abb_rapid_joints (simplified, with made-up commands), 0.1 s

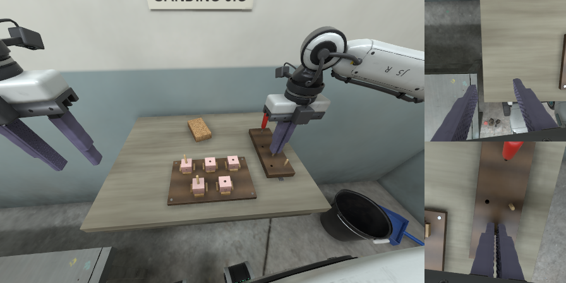R joints 104 60 -89 114 -78 99 -118, 401 -271 53, 0 0 -100, -13 -99 0, 5. L joints 113 50 -85 110 113 -106 63, 389 218 138, 0 0 -100, 0 -100 0, 57. Torso joints 196. Base. Head -12 44. Camera 150 -18 369, 70 -15 -69, -21 -98 0
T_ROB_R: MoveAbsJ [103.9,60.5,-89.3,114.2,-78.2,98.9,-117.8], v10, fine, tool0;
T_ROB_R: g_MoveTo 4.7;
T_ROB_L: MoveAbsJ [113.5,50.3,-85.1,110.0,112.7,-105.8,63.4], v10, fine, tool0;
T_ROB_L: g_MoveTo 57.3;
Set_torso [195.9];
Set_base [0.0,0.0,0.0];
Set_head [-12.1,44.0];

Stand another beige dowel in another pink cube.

T_ROB_R: MoveAbsJ [107.8,55.9,-88.9,112.5,-74.3,100.7,-114.3], v300, fine, tool0;
T_ROB_R: g_MoveTo 0.0;
T_ROB_L: MoveAbsJ [113.4,50.3,-85.2,110.0,112.6,-105.8,63.3], v10, fine, tool0;
Set_base [-0.1,0.0,0.0];
